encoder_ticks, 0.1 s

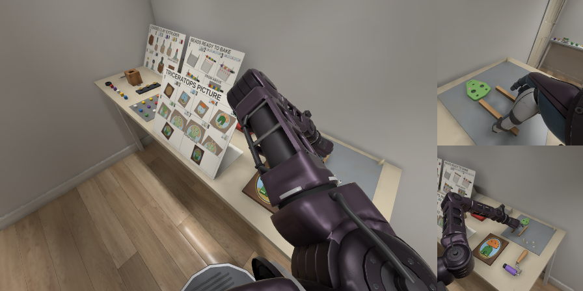R joints 98 11 127 95 25 9 -71, 331 -588 58, 27 -41 -87, -82 -57 2, 49, tips 13 -3 105, 13 81 106, 5 36 62, -9 34 56, -18 33 50. Torso joints 613. Base. Camera 122 -38 553, 60 -30 -74, -45 -89 0
3163,2172,3494,3133,2330,2149,1243,49,13,-3,105,13,81,106,5,36,62,-9,34,56,-18,33,50,613,0,0,2048

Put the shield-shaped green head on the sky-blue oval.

3112,2229,3469,3021,2342,2169,1273,49,13,-3,105,13,81,106,5,37,61,-9,34,55,-17,33,49,612,0,0,2048
